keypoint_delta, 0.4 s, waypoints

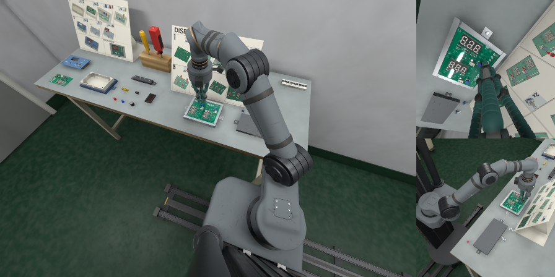R -33 585 535, 0 100 1, -84 -1 54, 14. Base. Camera 635, 0 88 47, 100 0 0

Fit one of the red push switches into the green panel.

R501502499495500503503500499
